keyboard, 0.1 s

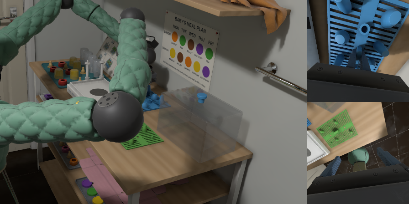R -43 485 1224, 0 100 0, 31 0 -95, 110. L 27 772 1731, 0 100 0, 86 0 51, 12. Camera 798, 4 42 90, 99 -10 0

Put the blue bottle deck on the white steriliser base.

L> r1 x11
